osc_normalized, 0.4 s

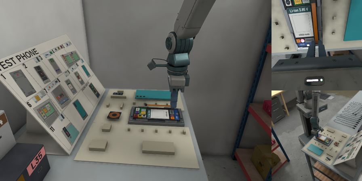R 510 -210 43, 0 0 -100, 32 -95 0, 9. Camera 391 393 390, 37 -82 -44, -91 -41 -1

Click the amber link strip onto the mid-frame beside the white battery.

[0.000, 0.000, -0.051, 0.000, 0.000, 0.000, 1.00]
